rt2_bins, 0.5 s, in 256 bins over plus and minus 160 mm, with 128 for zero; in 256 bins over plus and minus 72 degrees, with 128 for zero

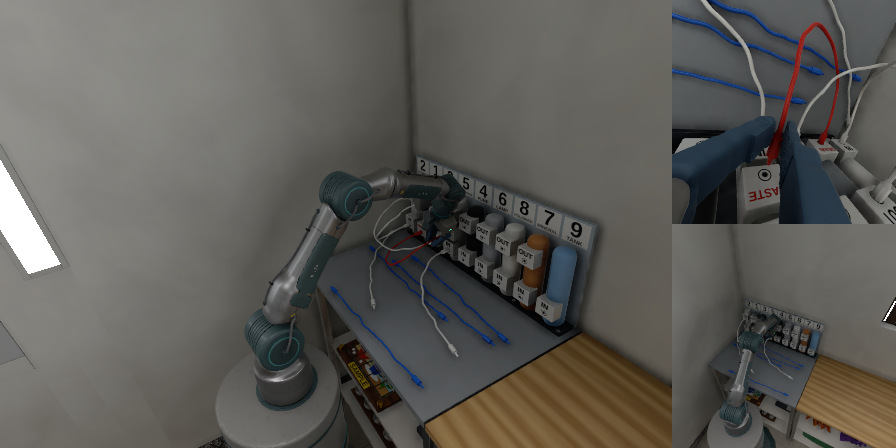R 670 173 133, 6 41 -91, 1 91 41, 12. Base. Camera -55 -765 867, 33 82 -48, 89 -43 -13

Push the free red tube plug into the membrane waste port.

0 143 127 127 128 127 129 227 128 128 128
